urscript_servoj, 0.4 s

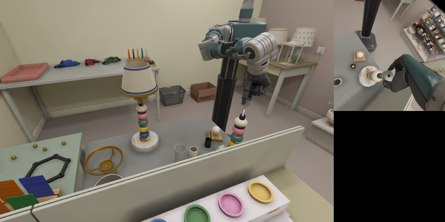R joints 85 16 -66 43 93 -111 -108, 637 -109 348, 15 -14 -98, -73 65 -21, 17, tips 15 24 124, 15 68 125, 7 45 63, -10 42 56, -22 41 51. Torso joints 748. Base. Camera 1259 -375 659, -85 -9 -52, -9 100 -1
servoj([1.4797, 0.2861, -1.1433, 0.7451, 1.6274, -1.9356, -1.8905])
rq_move(210)
set_thumb([0.015, 0.024, 0.124])
set_index([0.015, 0.068, 0.125])
set_middle([0.007, 0.045, 0.063])
set_ring([-0.010, 0.042, 0.056])
set_little([-0.022, 0.041, 0.051])
set_torso([0.748])
set_base([0.000, 0.000, 0.0000])

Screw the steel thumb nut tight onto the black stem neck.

servoj([1.4746, 0.2675, -1.1499, 0.7137, 1.6161, -1.9332, -1.9340])
rq_move(249)
set_thumb([0.017, 0.041, 0.120])
set_index([0.018, 0.052, 0.121])
set_middle([0.007, 0.044, 0.064])
set_ring([-0.010, 0.041, 0.057])
set_little([-0.021, 0.040, 0.052])
set_base([0.000, 0.000, -0.0006])
